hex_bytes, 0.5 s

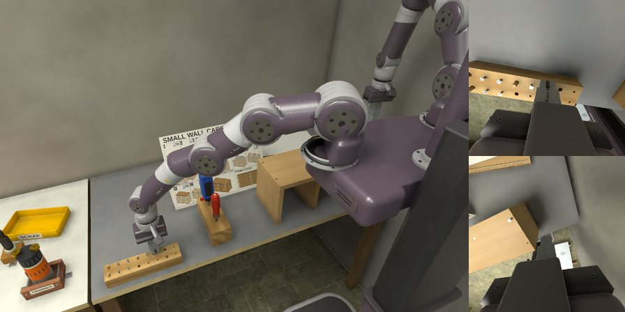R 531 536 1024, 0 100 -1, 99 0 17, 0. L -275 806 620, 0 100 0, 92 0 39, 6. Base. Camera 1659, -1 57 82, 100 2 0

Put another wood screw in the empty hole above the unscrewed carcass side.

800800800800800800FFF80A7FE6C5800800800FFF800800800
